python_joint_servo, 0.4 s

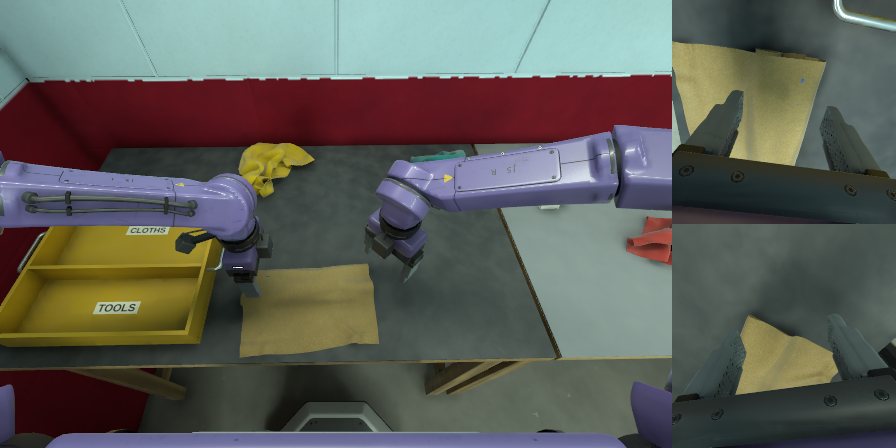R joints 116 33 54 115 82 73 98, 426 -105 88, 0 0 -100, -72 -70 0, 81. L joints 118 44 49 122 -60 -74 0, 404 159 78, -2 -1 -100, 100 1 -3, 76. Torso joints 732. Base. Head 0 54. Camera 123 0 638, 58 0 -81, 0 -100 0
right.servo_j([2.029, 0.568, 0.938, 2.009, 1.440, 1.279, 1.704])
right.gripper.move(0.081)
left.servo_j([2.063, 0.762, 0.860, 2.134, -1.053, -1.291, 0.003])
left.gripper.move(0.076)
torso.move(0.732)
base.move(0.000, 0.000, 0.000)
head.move(0.000, 0.951)

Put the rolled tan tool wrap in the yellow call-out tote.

right.servo_j([1.989, 0.516, 0.971, 1.994, 1.420, 1.280, 2.107])
right.gripper.move(0.085)
left.servo_j([2.075, 0.792, 0.837, 2.152, -1.079, -1.293, -0.003])
left.gripper.move(0.080)
head.move(-0.003, 0.949)
